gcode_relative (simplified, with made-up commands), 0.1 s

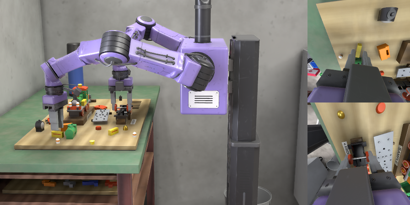R 379 -31 82, 0 -1 -100, 100 4 0, 55. L 585 183 63, 0 0 -100, -23 -97 0, 23. Base. Camera 53 1684 526, 11 -96 -24, -99 -11 -2

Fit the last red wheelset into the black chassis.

T1 G91 G1 X0.1 Y0.3 Z-0.4 A0.0 B0.0 C0.0 S45.0
